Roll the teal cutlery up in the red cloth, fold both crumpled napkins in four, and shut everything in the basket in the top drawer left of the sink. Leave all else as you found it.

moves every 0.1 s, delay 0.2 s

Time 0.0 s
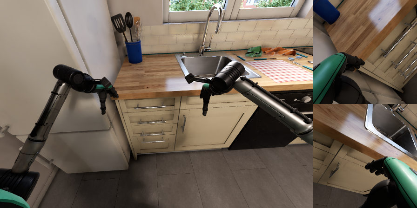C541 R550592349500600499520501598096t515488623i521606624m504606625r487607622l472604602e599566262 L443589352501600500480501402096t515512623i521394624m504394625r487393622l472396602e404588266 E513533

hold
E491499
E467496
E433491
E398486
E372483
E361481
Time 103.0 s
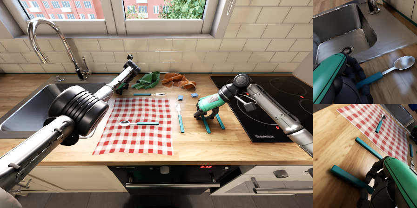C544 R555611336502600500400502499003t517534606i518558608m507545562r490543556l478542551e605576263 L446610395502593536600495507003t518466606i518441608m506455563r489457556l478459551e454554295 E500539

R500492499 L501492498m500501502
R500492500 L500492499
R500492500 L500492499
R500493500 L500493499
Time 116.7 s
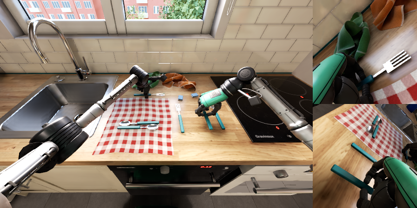C544 R555605336502600500400502499003t518533607i518558608m507545562r490543556l478542551e605575264 L486612382500600499501499400003t518467606i518442608m507456570r490460562l479461556e437573288 E500539

Lm500500497r500499497l500500498
hold
Lm500500497l500499498
Lm500499498r499499498
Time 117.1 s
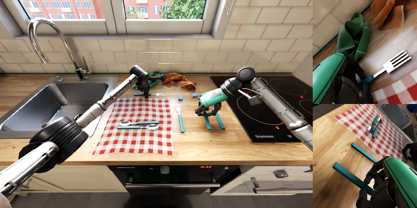C544 R555605336502600500400502499003t519533607i518558607m507545562r490543556l478542551e605575264 L486612382500600499501499400003t518467606i518442608m507456566r490460559l479460554e437573288 E500539

hold
hold
Li501507497m500500499r500498499l500499499
hold
hold
L499501500
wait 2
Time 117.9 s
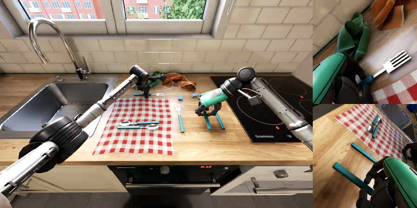C544 R555605336502600500400502499003t519533607i518558607m507545562r490543556l478542551e605575264 L486612382500600499501499400003t518467606i518442608m507455563r490457556l478458551e437573288 E500539

hold
L500500500t500494497i502508496
L500498500
L500496500t500493497
L500493500
L500491500
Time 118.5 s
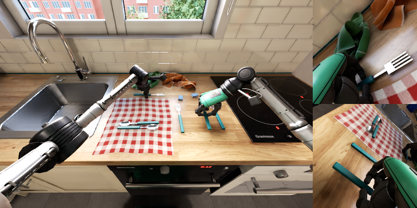C544 R555605336502600500400502499003t519533607i518558607m507545562r490543556l478542551e605575264 L485611382500600498501498400003t518467606i519442608m507455563r490457556l478458551e437573288 E500539

L500491500
Rt499506498 L500491499
L500492499
L500494500
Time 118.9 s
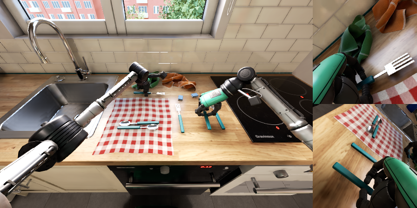C544 R555605336502600500400502499003t519533607i518558607m507545562r490543556l478542551e605574264 L485608382500600499501499400003t518466606i519442608m507455563r490457556l478458551e437572288 E500539

L500496500
hold
hold
hold
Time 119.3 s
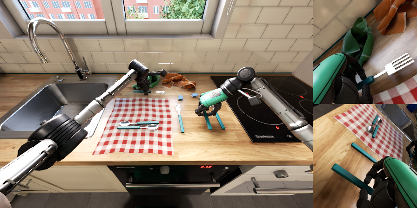C544 R555605336502600500400502499003t518533607i518558607m507545562r490543556l478542551e605574264 L485606382500600499501499400003t518466606i519442608m507455563r490457556l478458551e437571289 E500539

L499497496
L498494490
L496490482
L494488475
L494487469
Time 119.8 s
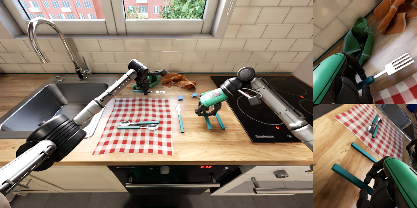C544 R555605336502600500400502499003t518533607i518558607m507545562r490543556l478542551e605575264 L485605381500600499501499400003t518466606i519442608m507455563r490457556l478458551e435572288 E500539

L493489465
L493492463
L493496462
L494499461e479508485
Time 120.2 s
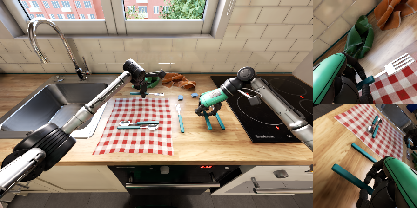C544 R555605336502600500400502499003t518533607i518558607m507545562r490543556l478542551e605575264 L483600368500600499501499400003t518466606i519442608m507455562r490457556l478458551e427576284 E500539

L493500460
L493500460
L493500460
L494499461
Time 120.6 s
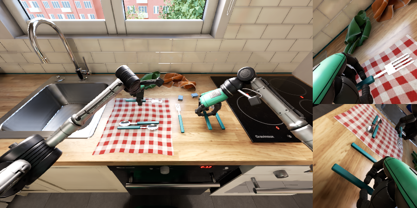C544 R555605336502600500400502499003t518533607i518558607m507545562r490543556l478542551e605575264 L480599353500600500501500400003t518466606i519442608m507455562r490457556l478458551e418581277 E500539

L494500461
L494501461
L494503462
L494508466
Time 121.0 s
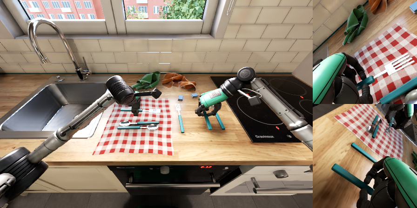C544 R555605336502600500400502499003t518533607i518558607m507545562r490543556l478542551e605575264 L478599337500600499501499400003t518466606i519442608m507455562r490457556l478458551e411584269 E500539

L494512470
L496515478e488501485
L498515486
L499512493
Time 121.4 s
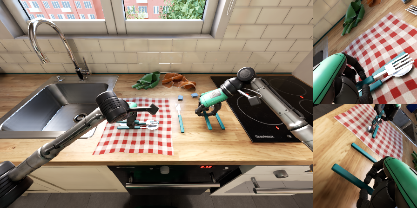C544 R555605336502600500400502499003t518533607i518558607m507545562r490543556l478542551e605575264 L475602323500600499501499400003t518466606i519442608m507455562r490457556l478458551e405586261 E500539

L500508497
hold
L500501500
L500500500
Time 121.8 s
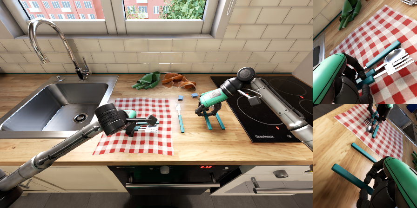C544 R555605336502600500400502499003t518533607i518558607m507545562r490543556l478542551e605575264 L475607319500600499501499400003t518466606i519442608m507455562r490457556l478458551e403587258 E500539

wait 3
L501500500
L502501500
L503502501t502494497i501508495
L503503501
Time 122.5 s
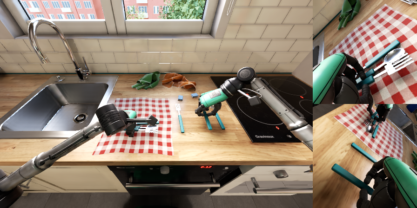C544 R555605336502600500400502499003t518533607i518558607m507545562r490543556l478542551e605575264 L475608319500600499501499400003t518466606i519442608m507455562r490457556l478458551e403587257 E500539

L503503500
Rt499506497 L502504499
L501505500
L500505500
